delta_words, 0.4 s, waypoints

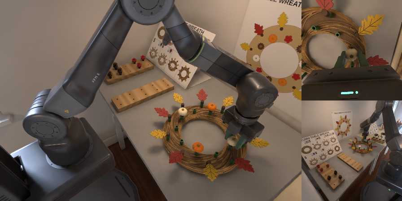R 270 541 373, 0 100 0, 52 0 -86, 35. Base. Camera 618, -2 67 74, 100 3 0

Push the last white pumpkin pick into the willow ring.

R right 1 down 2 tipaway 0 open 13 B500500500
